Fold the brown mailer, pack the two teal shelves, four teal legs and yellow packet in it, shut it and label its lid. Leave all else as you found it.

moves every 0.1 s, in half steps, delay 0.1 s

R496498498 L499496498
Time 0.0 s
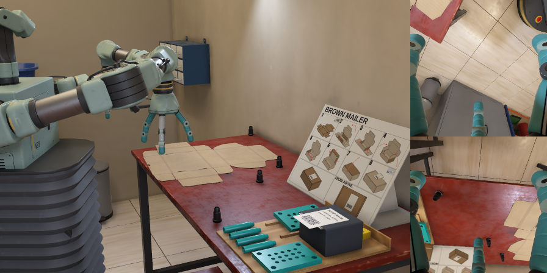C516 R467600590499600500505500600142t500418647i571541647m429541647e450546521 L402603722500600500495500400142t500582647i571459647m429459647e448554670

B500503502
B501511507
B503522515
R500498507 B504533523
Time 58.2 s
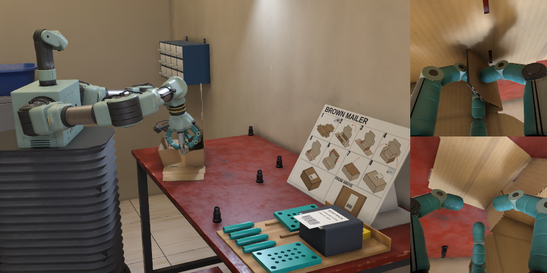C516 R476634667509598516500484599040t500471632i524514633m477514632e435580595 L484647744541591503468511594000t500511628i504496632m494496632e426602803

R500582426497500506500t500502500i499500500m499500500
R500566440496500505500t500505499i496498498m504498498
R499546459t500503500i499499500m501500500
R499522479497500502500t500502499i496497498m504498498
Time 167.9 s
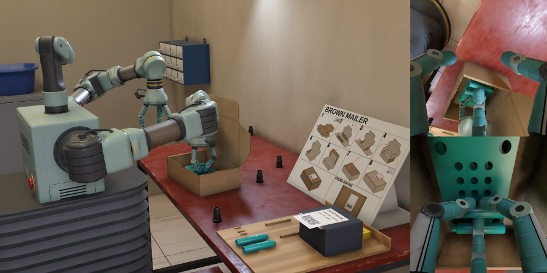C516 R491644653500600500400500501016t500487645i510504644m480511648e493582582 L451612686500600500510500600067t500541644i536480644m464480644e388574707

Rt500497500i503502501m498501500
Rt500496500i504503500m497502499
Rt500490501i509507502m494503499
Rt500490501i509507502m496502499
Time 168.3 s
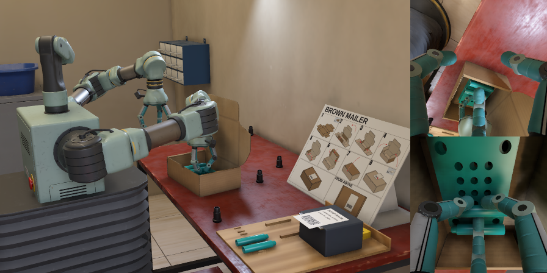C516 R491644653500600500400500501023t500483645i514506644m477513647e493582582 L451612686500600500510500600067t500541644i536480644m464480644e388574707

Ri508506502m500500499
hold
R499494498t500498500i503502501
R498484497
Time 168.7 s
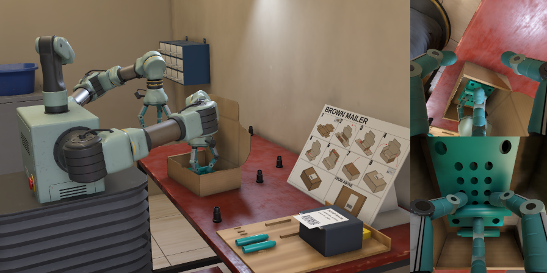C516 R491644653500600500400500501037t500474646i522512646m475514646e493582582 L451612686500600500510500600067t500541644i536480644m464480644e388574707

R498468497m501500500
R498438497
R499414491t500498500i502502500m499501500
R500406468
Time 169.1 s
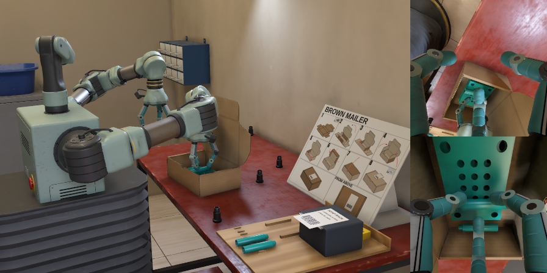C516 R491638653500600500400500501038t500473646i523513647m476514646e493579582 L451612686500600500510500600067t500541644i536480644m464480644e388574707

R503418433t500497500i502502500m498501500
R511442392
R522464364
R534480348
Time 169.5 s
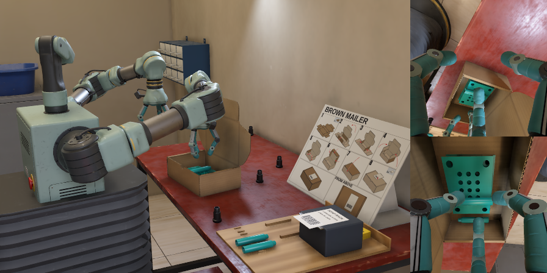C516 R493624639500600501400500501043t500470646i525515647m474515646e501568568 L451612686500600500510500600067t500541644i536480644m464480644e388574707

R543486345
R549490346
R550490345
R550490345498502501500e530504354
